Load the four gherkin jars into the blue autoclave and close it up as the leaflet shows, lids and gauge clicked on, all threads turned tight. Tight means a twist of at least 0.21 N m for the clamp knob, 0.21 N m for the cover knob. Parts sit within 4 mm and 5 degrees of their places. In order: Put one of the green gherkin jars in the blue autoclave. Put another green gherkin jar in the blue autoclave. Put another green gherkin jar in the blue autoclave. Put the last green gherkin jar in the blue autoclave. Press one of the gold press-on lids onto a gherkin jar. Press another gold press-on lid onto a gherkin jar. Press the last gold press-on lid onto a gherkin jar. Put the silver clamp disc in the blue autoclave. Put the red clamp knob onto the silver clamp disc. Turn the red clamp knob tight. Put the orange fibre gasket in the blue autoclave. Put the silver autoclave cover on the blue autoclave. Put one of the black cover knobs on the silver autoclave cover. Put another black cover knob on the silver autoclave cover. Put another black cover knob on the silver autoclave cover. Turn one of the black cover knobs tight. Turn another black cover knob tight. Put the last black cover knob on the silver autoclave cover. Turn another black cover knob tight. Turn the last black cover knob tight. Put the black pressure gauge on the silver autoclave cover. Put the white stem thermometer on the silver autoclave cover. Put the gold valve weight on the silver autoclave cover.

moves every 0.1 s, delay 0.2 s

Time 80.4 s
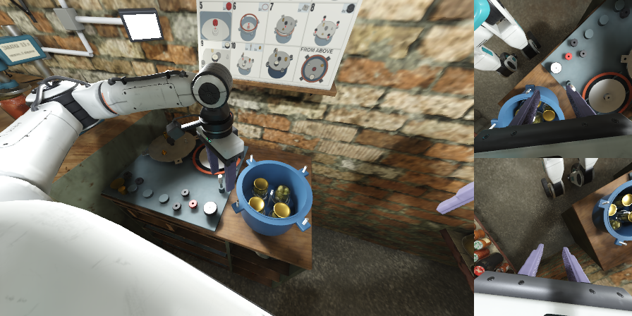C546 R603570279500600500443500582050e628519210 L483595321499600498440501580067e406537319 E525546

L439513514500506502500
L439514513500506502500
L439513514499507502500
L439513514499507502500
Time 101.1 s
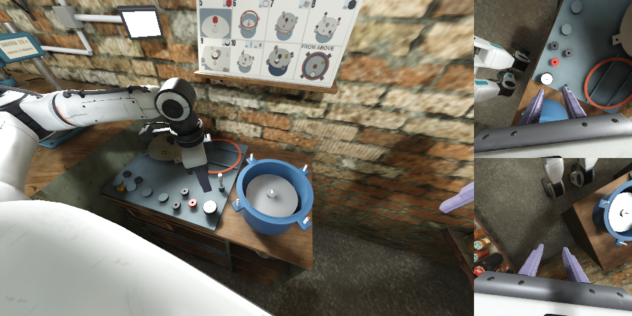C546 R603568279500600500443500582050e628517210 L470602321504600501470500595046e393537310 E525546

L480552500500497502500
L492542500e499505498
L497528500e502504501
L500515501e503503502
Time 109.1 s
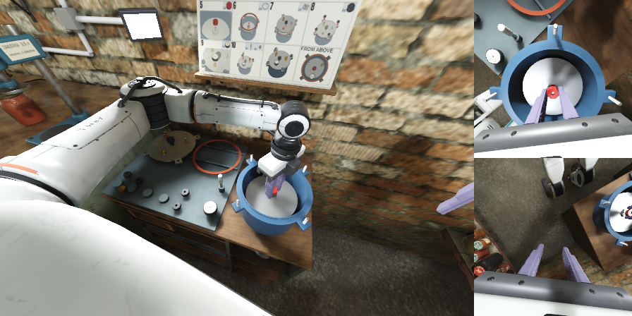C546 R603569279500600500443500582050e628517210 L529609320500600499589500545029e454537328 E525546

L499501502501558499500
L500501502501559499500e500498500
L500501502501559500500
L500501502501558500500
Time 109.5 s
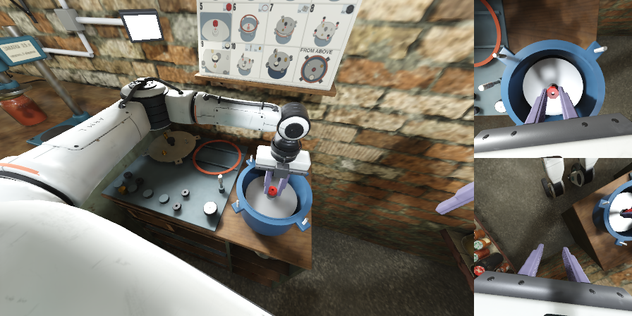C546 R603569279500600500443500582050e628517210 L529610320500600500595500470029e454538328 E525546

L500501502501558500500e500498500
L500501502501554500510
L500501501500534500500
L500501501500513500500
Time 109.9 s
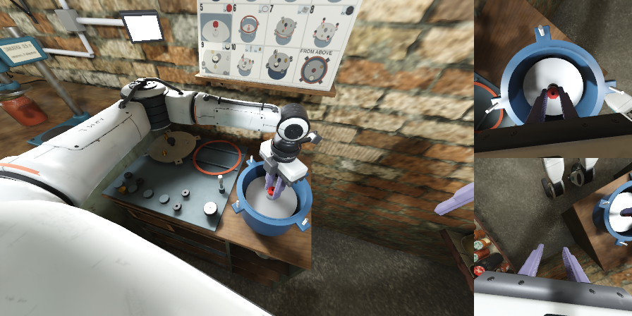C546 R603570279500600500443500582050e628518210 L529611320500600500538500407029e454538328 E525546

L500501501
L500500500501496500500
L500500500500476500500
L500500500500455500500e501500500
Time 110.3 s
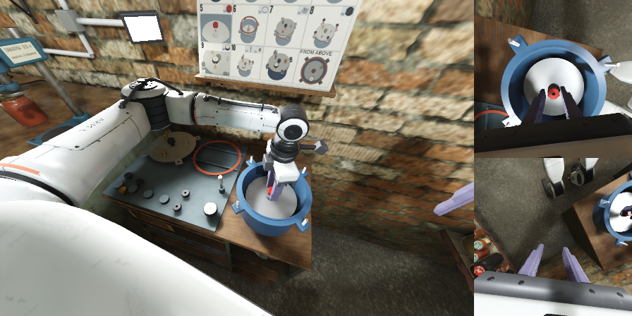C546 R603571279500600500443500582050e628518210 L529611321500600500508500400039e454538328 E525546

L500500500500445500500
L501499499500444499500e501500500
L500500500500444500500
L500500500499444500500
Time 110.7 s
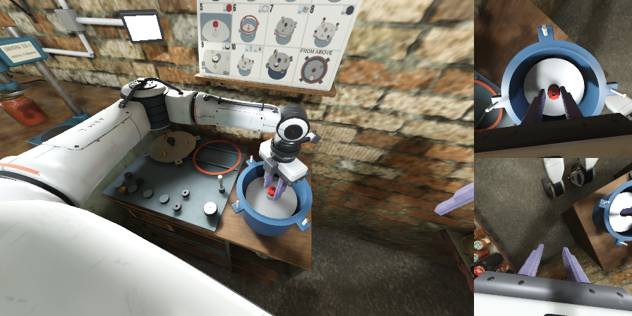C546 R603570279500600500443500582050e628518210 L529611321500600500559500420039e454538328 E525546

L500500500499443500500e501500500
L500500500500443500500
L500500500500444500500
L500500500500444500500
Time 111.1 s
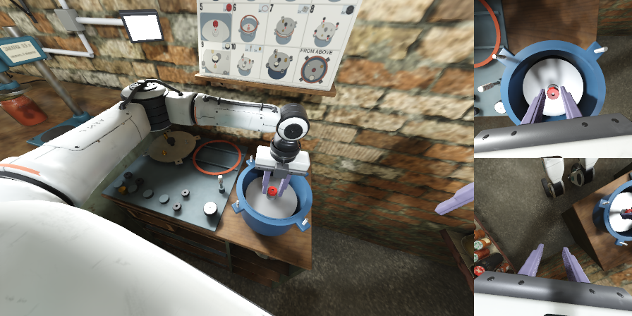C546 R603570279500600500443500582050e628517210 L529610321500600500600500491039e454538328 E525546

L500500500500443500500e500500500
L500500500500444500500
L500500500500444500500
L500500500499444500500
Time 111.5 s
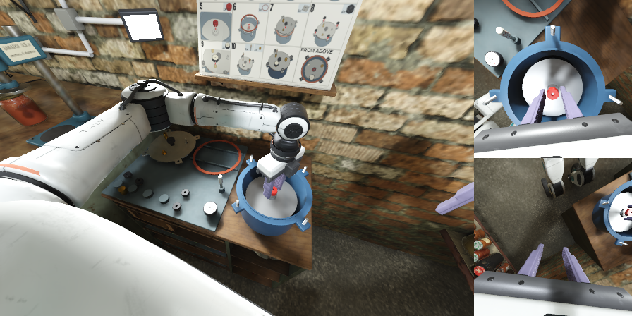C546 R603569279500600500443500582050e628517210 L529610320500600500573500569039e454538328 E525546

L500500500499444500500e500501500
L500500500500443500500
L500500500500443500500
L500500500499444500500
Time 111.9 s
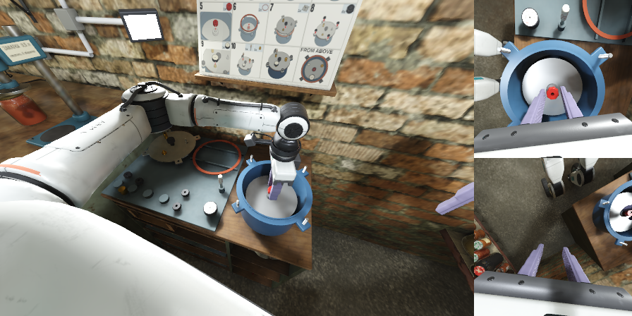C546 R603569279500600500443500582050e628517210 L529610321500600500487500599039e454539328 E525546

L500501500499444500500e499500500
L500500500500444500500
L500499500500444500500
L500500500500443500500
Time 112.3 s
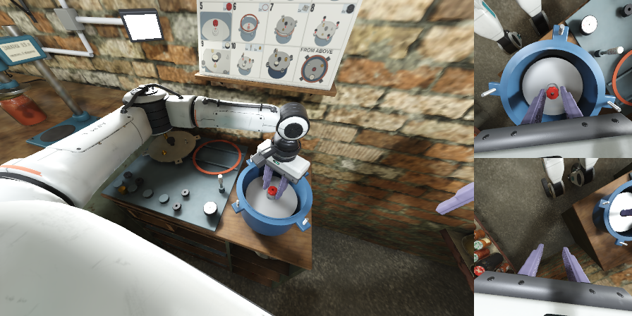C546 R603569279500600500443500582050e628517210 L529610321500600500417500556039e454540328 E525546

L500500500500443500500
L500501500499444500500e499501500
L500501500499444499500
L500500500500447500477
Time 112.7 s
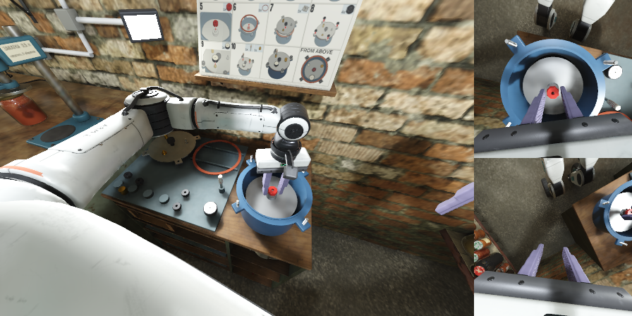C546 R603570279500600500443500582050e628517210 L529610320500600500403500474039e454542327 E525546

L500500499500467500500
hold
L500500500500498500500
hold
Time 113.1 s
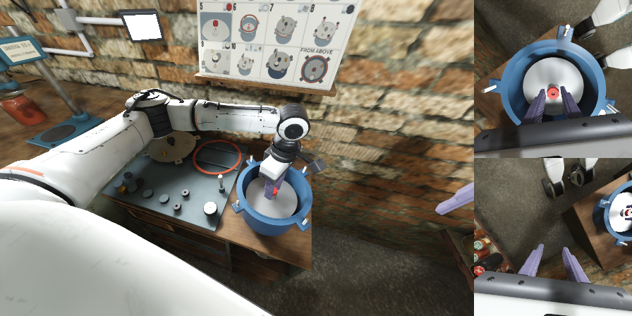C546 R603570279500600500443500582050e628517210 L529610320500600500434500425039e454543327 E525546

L500500501
hold
hold
L500500501500524500500
L500500501500547500500
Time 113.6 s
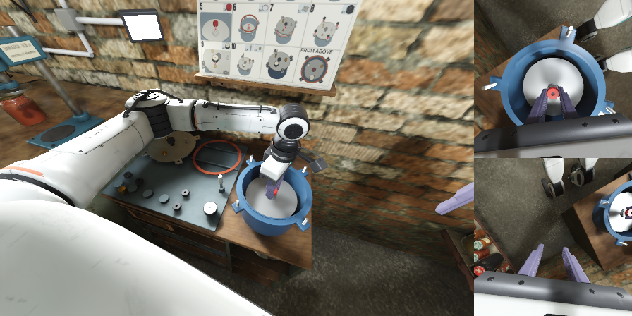C546 R603570279500600500443500582050e628517210 L529610320500600500436500423028e454543327 E525546

L500500501501556500500e499493501
L500500501501557500500
L500500501501557500500
L500500501501556500500
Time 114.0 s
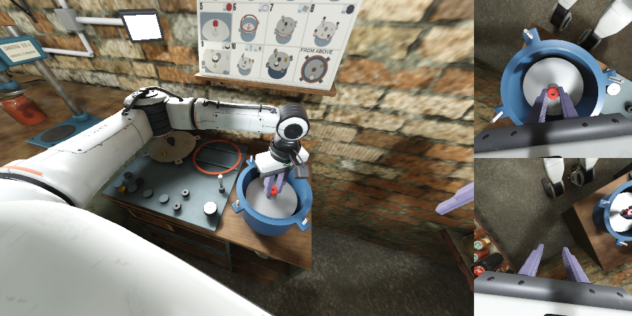C546 R603570279500600500443500582050e628517210 L529610320500600500401500490028e454542328 E525546

L500500501501556500500
L500500500500557500500e501496500
L499500500500557500500
L499500500501556500500
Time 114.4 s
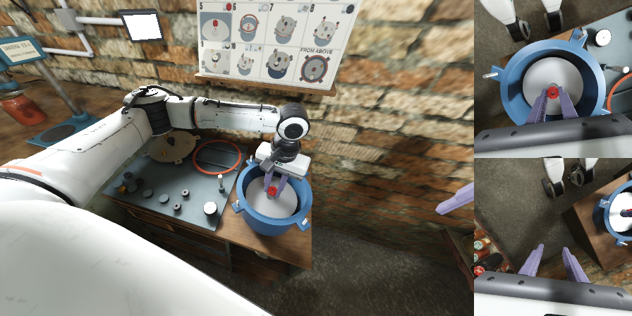C546 R603570279500600500443500582050e628518210 L529611320500600500426500567028e454541328 E525546

L499500501501556500500e499495501
L499500501501556500500
L499500501501556500500
L499500501501557500500
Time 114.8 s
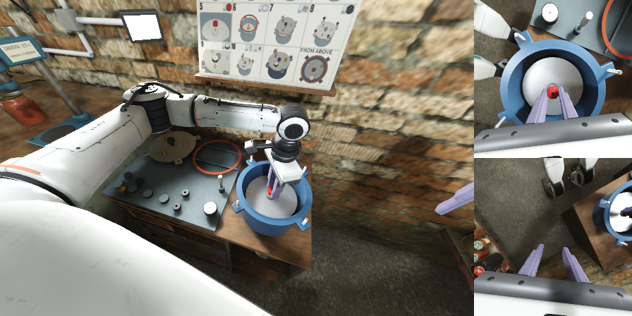C546 R603569279500600500443500582050e628517210 L529610320500600500491500600028e454539328 E525546

L499500501501557500500e500497500
L499500502501556500500
L499500502501556500500
L499500502501556499500e498495501
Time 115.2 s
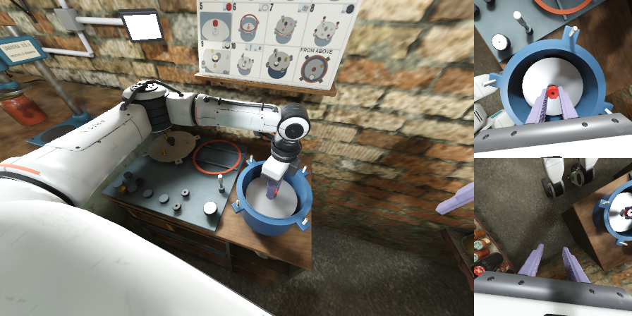C546 R603570279500600500443500582050e628518210 L529611320500600499576500565028e454539328 E525546

Re500500500 L499500502501557499500
L499500502501557499500
L500500502501556499500
L500500502501556499500
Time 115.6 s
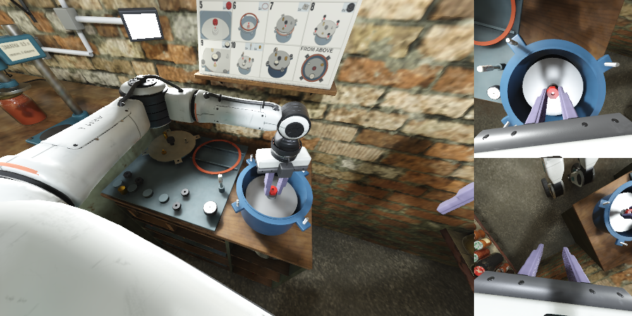C546 R603570279500600500443500582050e628517210 L529611320500600499599500486028e455537328 E525546

L500500502501556499500
L500500502501556499500
L501500502501557499500
L501500502501553499511e499497500
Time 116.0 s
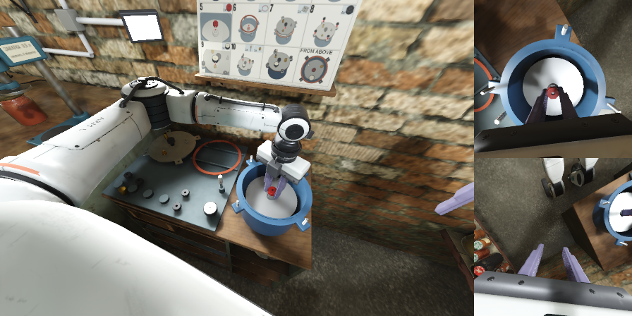C546 R603570279500600500443500582050e628518210 L529611320499600500556500417028e455537328 E525546

L501500502500533498500
L501500501500512499500
hold
hold
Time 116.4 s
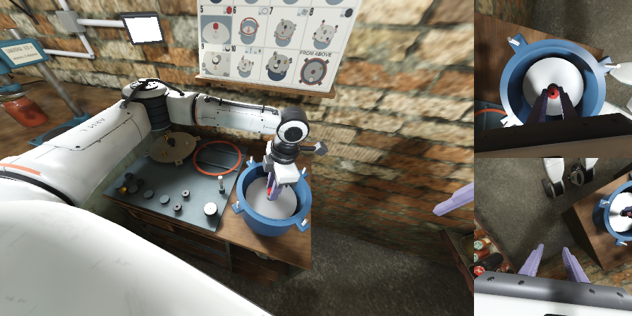C546 R603571279500600500443500582050e628518210 L529612321499600500508500400038e455538328 E525546

hold
L500500499500496499500
L500501500500476499500
L500500500500455500500
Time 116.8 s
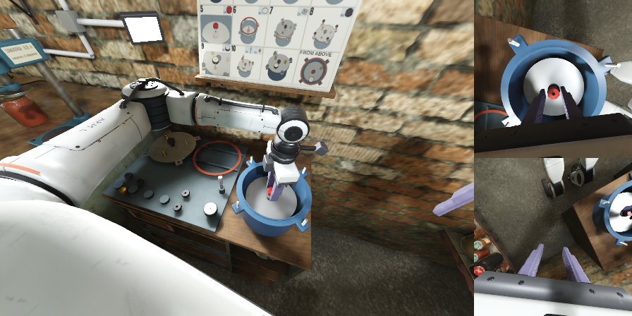C546 R603571279500600500443500582050e628518210 L529612321500600500509500400039e455538328 E525546

L500500500500446500500e501501500
L500500500500444500500
L500500501499444500500e501501500
L500500500499444500500
